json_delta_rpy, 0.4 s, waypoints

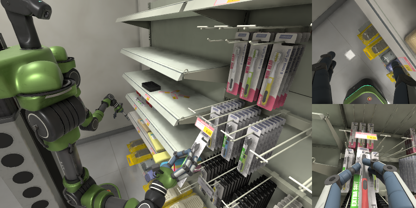R 465 -402 1003, 81 -5 59, -16 -98 13, 9, tips 0 -16 146, 12 5 145, -12 16 147. L 422 571 634, 16 17 -97, 72 -70 0, 126, tips 0 75 145, 12 -74 147, -12 -74 147. Camera 180 -714 1418, 39 80 -45, 90 -44 -1

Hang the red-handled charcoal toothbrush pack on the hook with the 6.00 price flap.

{"right": {"position": {"x": 22.8, "y": -1.2, "z": 43.2}, "rotation": {"roll": -1.0, "pitch": -4.1, "yaw": 0.0}, "grip": 0.00, "thumb": {"thumb_x": 0.0, "thumb_y": 4.1, "thumb_z": -1.2}, "index": {"index_x": 0.0, "index_y": 0.4, "index_z": 0.2}, "middle": {"middle_x": 0.0, "middle_y": -7.1, "middle_z": -2.7}}, "left": {"position": {"x": 0.0, "y": 0.2, "z": -0.1}, "rotation": {"roll": 0.0, "pitch": -0.1, "yaw": 0.0}}}
